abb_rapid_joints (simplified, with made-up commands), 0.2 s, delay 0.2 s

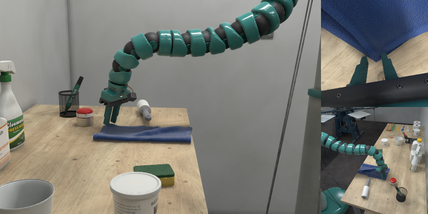R joints -3 18 21 7 12 -27 44, 662 -535 32, 7 -25 -97, 97 25 0, 30. Torso joints 871. Camera 1383 473 395, -67 -70 -24, -72 69 2
MoveAbsJ [-2.9,18.1,20.6,7.5,12.3,-26.8,44.5], v10, fine, tool0;
g_MoveTo 29.5;
Set_torso [871.0];

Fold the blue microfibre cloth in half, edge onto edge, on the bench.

MoveAbsJ [-2.6,18.3,20.0,6.6,11.3,-25.6,44.3], v20, fine, tool0;
